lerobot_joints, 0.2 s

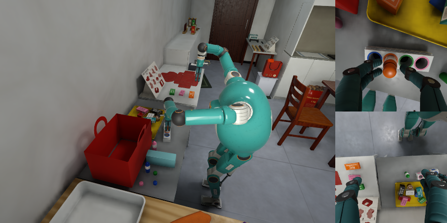R joints 112 99 -62 126 124 -104 -32, 317 -294 401, 1 0 -100, 0 100 0, 126, tips 0 -75 146, 12 74 147, -12 74 147. L joints 92 37 -83 87 -96 78 -4, 489 49 85, 0 2 -100, 26 -97 -2, 38, tips 0 28 146, 12 -27 147, -12 -27 146. Torso joints 458. Base. Camera 254 1112 986, 18 -80 -57, -97 -24 3
{"right_j1.pos": 112.3, "right_j2.pos": 98.7, "right_j3.pos": -61.9, "right_j4.pos": 125.5, "right_j5.pos": 123.7, "right_j6.pos": -104.0, "right_j7.pos": -31.8, "right_grip.pos": 100, "right_thumb_x.pos": 0.0, "right_thumb_y.pos": -74.9, "right_thumb_z.pos": 145.6, "right_index_x.pos": 11.5, "right_index_y.pos": 73.7, "right_index_z.pos": 146.7, "right_middle_x.pos": -11.5, "right_middle_y.pos": 73.7, "right_middle_z.pos": 146.7, "left_j1.pos": 92.4, "left_j2.pos": 36.7, "left_j3.pos": -82.5, "left_j4.pos": 87.4, "left_j5.pos": -96.2, "left_j6.pos": 78.4, "left_j7.pos": -4.2, "left_grip.pos": 30, "left_thumb_x.pos": 0.0, "left_thumb_y.pos": 27.9, "left_thumb_z.pos": 145.7, "left_index_x.pos": 11.5, "left_index_y.pos": -27.3, "left_index_z.pos": 146.7, "left_middle_x.pos": -11.5, "left_middle_y.pos": -27.2, "left_middle_z.pos": 146.3, "t1.pos": 457.6, "forward.pos": 0.0, "left.pos": 0.0, "turn_left.pos": 0.0}

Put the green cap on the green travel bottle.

{"right_j1.pos": 110.1, "right_j2.pos": 105.1, "right_j3.pos": -61.6, "right_j4.pos": 128.2, "right_j5.pos": 123.9, "right_j6.pos": -103.3, "right_j7.pos": -36.2, "right_grip.pos": 100, "right_thumb_x.pos": 0.0, "right_thumb_y.pos": -74.9, "right_thumb_z.pos": 145.6, "right_index_x.pos": 11.5, "right_index_y.pos": 73.6, "right_index_z.pos": 146.8, "right_middle_x.pos": -11.5, "right_middle_y.pos": 73.6, "right_middle_z.pos": 146.8, "left_j1.pos": 94.7, "left_j2.pos": 39.0, "left_j3.pos": -80.8, "left_j4.pos": 89.6, "left_j5.pos": -93.7, "left_j6.pos": 80.9, "left_j7.pos": -4.2, "left_grip.pos": 32, "left_thumb_x.pos": 0.0, "left_thumb_y.pos": 29.1, "left_thumb_z.pos": 145.6, "left_index_x.pos": 11.5, "left_index_y.pos": -27.9, "left_index_z.pos": 146.6, "left_middle_x.pos": -11.5, "left_middle_y.pos": -29.1, "left_middle_z.pos": 146.3, "t1.pos": 457.7, "forward.pos": 0.0, "left.pos": 0.0, "turn_left.pos": 0.0}
